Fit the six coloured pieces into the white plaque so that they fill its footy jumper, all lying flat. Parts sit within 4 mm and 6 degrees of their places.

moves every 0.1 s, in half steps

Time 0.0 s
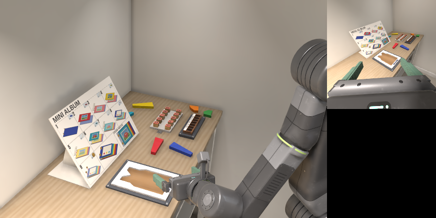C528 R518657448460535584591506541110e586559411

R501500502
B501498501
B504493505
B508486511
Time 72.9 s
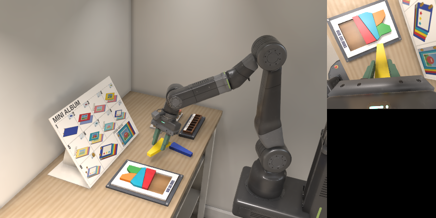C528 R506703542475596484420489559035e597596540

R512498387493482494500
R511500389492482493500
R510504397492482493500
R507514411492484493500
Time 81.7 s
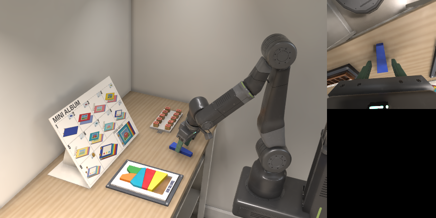C528 R531719566477595519439500421057e605594541

R495522504
R499510503
hold
hold
hold
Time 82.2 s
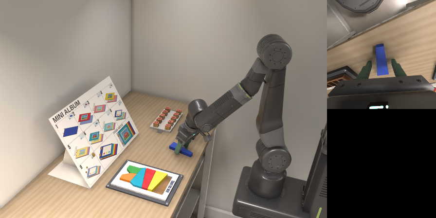C528 R531721567477595518439500421057e602595541

R500500500498500501468
hold
hold
hold
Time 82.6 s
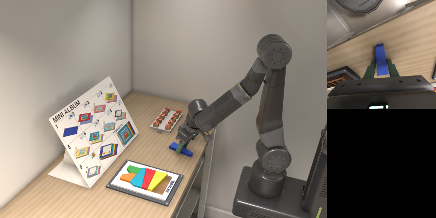C528 R531721567476595518439499421034e602595541

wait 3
R502498499500500500494
hold
hold
R500500500
hold
hold
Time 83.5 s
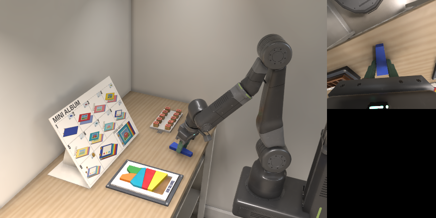C528 R531721567476596518439499421030e602595541

R500490500500498500490
R501476497502494499500
R500454496501488497500
R497436488501480497500
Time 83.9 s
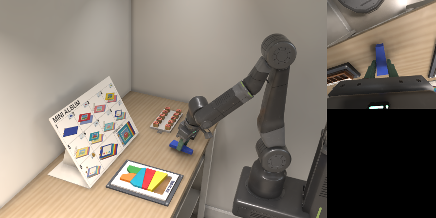C528 R531718566476596518441500419030e607594541

R493432470499466498500
R491442451500454500500
R488460440502448499500
R484476431503446501500
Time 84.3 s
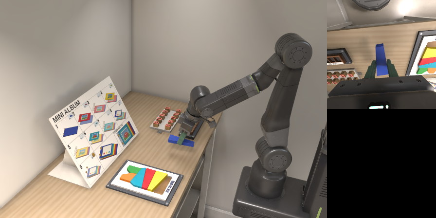C528 R529704557473596510470502404030e618593541

R481486425501446502500
R483490424501446502500
R483490424502444499500
R483494424502444499500
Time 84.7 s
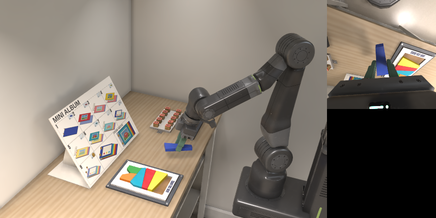C528 R525701541470595500511504401030e619593540

R483498424500446500500
R481500425498446501500
R482502427497444499500
R485506428499444498500
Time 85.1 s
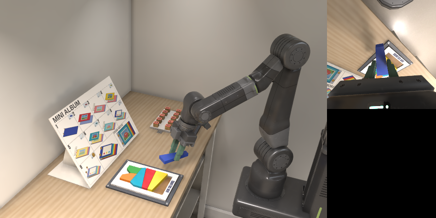C528 R522701526472595490545504411030e613593538

R485508428498446496500
R483512429497446495500
R485524439497448495500
R489538452498454496500
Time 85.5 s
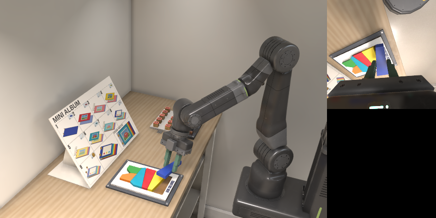C528 R518704509483596478580500440030e603595534

R494542472497466499500
R497540488496478502500
R501528497498488501500
R503516501498494501500
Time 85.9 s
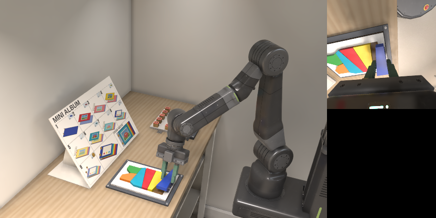C528 R517713505488596474590499456030e594597530

R501506502
R501502502
hold
hold
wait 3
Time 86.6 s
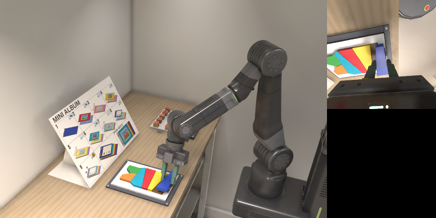C528 R517714505488596473590499457030e594597530

R504504498500498500500
R504510498
R502514499
R503512501
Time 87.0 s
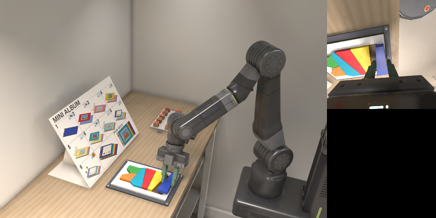C528 R517716505488596473591499458030e592597530

R503508501
R501504502
hold
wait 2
R502500499500500500510
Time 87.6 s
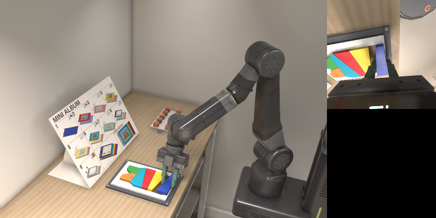C528 R517717505488596473591499458030e592598529

R502500499500500500506
hold
R501498502
hold
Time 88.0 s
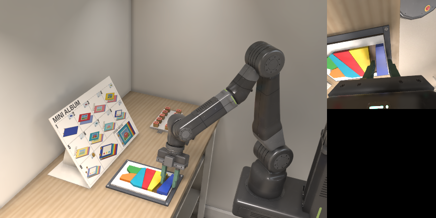C528 R517717505488596473591499458040e591598529

hold
R500496500503500507500
R499492498507500521500
R500490496512498530500
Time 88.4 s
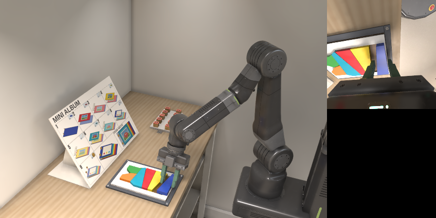C528 R517717505482595476590506458036e594597529

R499488494512498532500
R496490495509498524500
R489494501506500513500
R486498504502500504500
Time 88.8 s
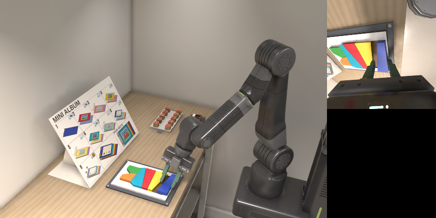C528 R516715504467592482588524460036e599596529

R486500504
R486500504
R487500501
R489498501
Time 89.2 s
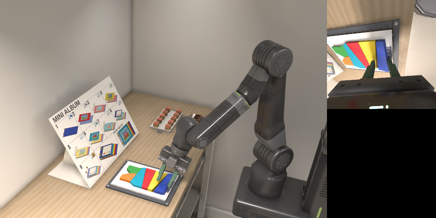C528 R512715504466592482588525460036e597596529

R494498501
R496498502
hold
hold
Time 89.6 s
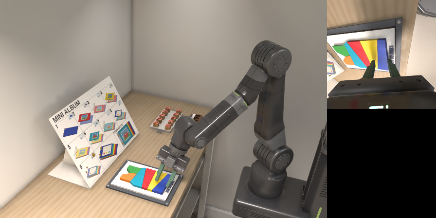C528 R511715504466592482588525460036e596596528

hold
R503488501
R504474500500500500540
R507450506502500499540
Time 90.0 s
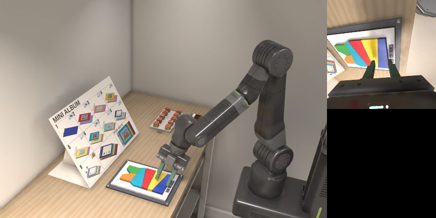C528 R511712504466592482588525460036e598596529

R508434516503500497540
R503428545505502496540
R499436571508502494540
R496448579508500494534
